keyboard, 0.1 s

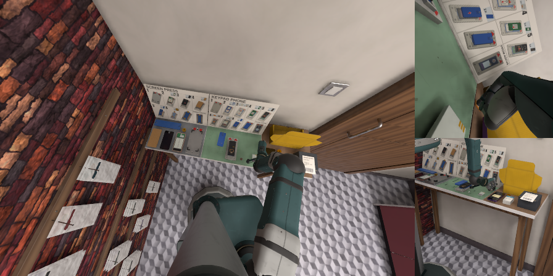R 409 974 320, 47 81 34, 7 -42 90, 0, tips 21 44 80, 18 47 124, 6 43 74. Base. Head 85 69. Camera 988, 0 93 36, 100 0 0

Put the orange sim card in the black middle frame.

-
